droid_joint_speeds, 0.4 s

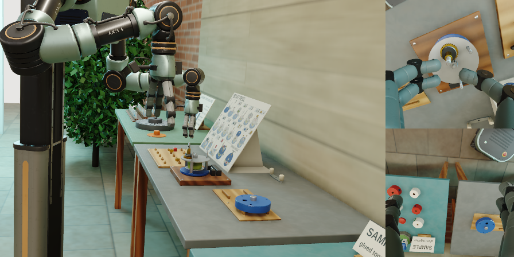R joints 0 54 125 59 -108 -91, 383 -371 349, 3 0 -100, -50 87 -1, 126, tips 0 -75 146, 12 74 147, -12 74 147. L joints -11 18 113 18 -101 -85, 355 306 172, 0 0 -100, 3 100 0, 22, tips 0 20 134, 12 -19 135, -12 -19 135. Torso joints 930. Base. Camera 617 -1448 519, -14 97 -18, 99 15 7

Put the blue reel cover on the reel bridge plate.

[0.00, 0.00, 0.00, 0.00, 0.00, 0.00, 0.00, 0.000, 0.000, 0.000, 0.000, 0.000, 0.000, 0.000, 0.000, 0.000, 0.00, 0.00, 0.00, 0.00, 0.00, 0.00, 0.00, 0.000, 0.103, 0.008, 0.000, -0.093, 0.012, 0.000, -0.094, 0.012, 0.000, 0.000, 0.000, 0.000]
